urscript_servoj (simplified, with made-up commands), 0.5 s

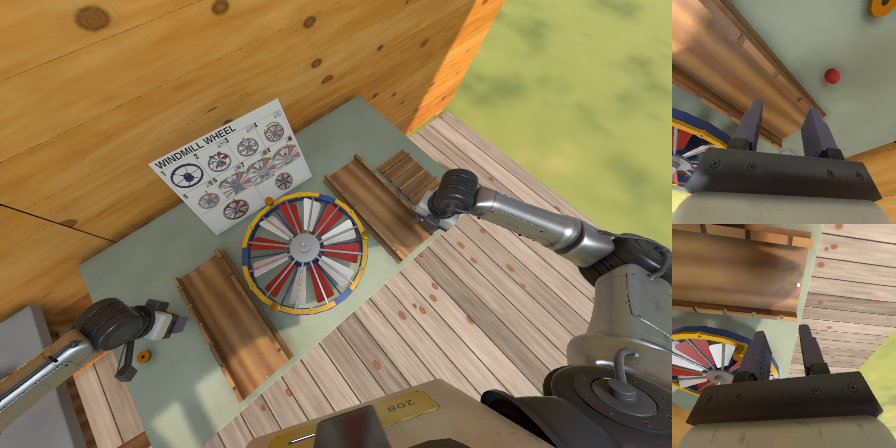R joints 29 62 -47 123 -118 91 99, 384 -322 194, 0 1 -100, -76 -66 -1, 37. L joints 29 81 -66 123 61 -65 19, 310 408 142, 0 0 -100, 47 88 -1, 50. Torso joints 483. Base. Head -15 69. Camera 214 -14 800, 35 -9 -93, -26 -97 0
right: servoj([0.4985, 1.0823, -0.8155, 2.1435, -2.0654, 1.5884, 1.7287])
right: rq_move(156)
left: servoj([0.4990, 1.4140, -1.1453, 2.1507, 1.0717, -1.1369, 0.3241])
left: rq_move(121)
set_torso([0.483])
set_base([0.000, 0.000, 0.0000])
set_head([-0.2605, 1.1986])

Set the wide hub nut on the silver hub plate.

right: servoj([0.4991, 1.0818, -0.8160, 2.1435, -2.0660, 1.5893, 1.7290])
left: servoj([0.3243, 1.4993, -1.1776, 1.9013, 1.1373, -0.8102, 1.0424])
set_base([0.000, 0.000, -0.0005])
